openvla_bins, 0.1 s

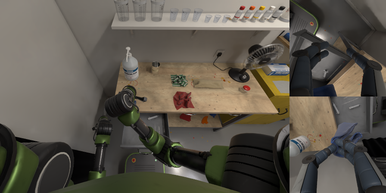R -68 32 619, 4 31 95, -17 94 -30, 0, tips 0 -10 144, 12 3 147, -12 5 147. L -276 221 843, -7 42 90, -50 -80 34, 40, tips 0 29 146, 12 -28 147, -12 -29 146. Base. Head 0 58. Camera 1815, 0 -53 -85

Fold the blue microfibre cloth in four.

127 130 127 128 128 128 0 128 128 128 128 128 128 128 128 128 128 130 127 128 128 128 81 128 128 128 128 128 128 128 128 128 130 128 128 128 128
